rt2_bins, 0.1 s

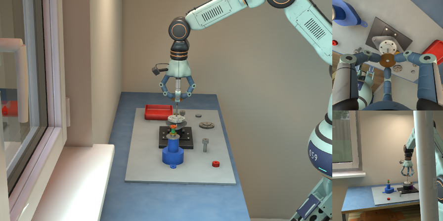R 499 -228 161, 0 0 -100, -35 -94 0, 32, tips 0 -25 133, 21 12 133, -20 11 132. Base. Camera 1174 1484 781, -33 -88 -34, -94 34 3

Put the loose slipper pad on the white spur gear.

0 127 128 126 128 128 128 223 128 128 128 128 128 128 128 128 128 128 128 128
